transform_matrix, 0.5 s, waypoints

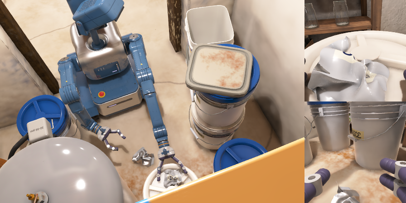R 587 -78 247, 75 63 -20, 65 -76 0, 66, tips 0 -42 146, 12 40 146, -12 40 146. L 924 143 402, 97 -9 -22, -12 -99 -12, 126, tips 0 74 146, 12 -73 146, -12 -73 147. Camera 1345 49 2024, -47 8 -88, 33 94 -9
right matrix: 0.148 0.646 0.749 0.587 0.127 -0.763 0.633 -0.078 0.981 0.002 -0.195 0.247; gripper: 0.066; thumb: 0.000 -0.042 0.146; index: 0.012 0.040 0.146; middle: -0.012 0.040 0.146
left matrix: 0.205 -0.117 0.972 0.924 -0.143 -0.986 -0.089 0.143 0.968 -0.121 -0.219 0.402; gripper: 0.126; thumb: 0.000 0.074 0.146; index: 0.012 -0.073 0.146; middle: -0.012 -0.073 0.147

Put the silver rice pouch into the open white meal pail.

right gripper: 0.065; index: 0.012 0.041 0.147; middle: -0.012 0.041 0.147
left matrix: 0.196 -0.132 0.972 0.926 -0.137 -0.985 -0.106 0.143 0.971 -0.112 -0.212 0.401; gripper: 0.111; thumb: 0.000 0.066 0.146; index: 0.012 -0.061 0.147; middle: -0.012 -0.063 0.147
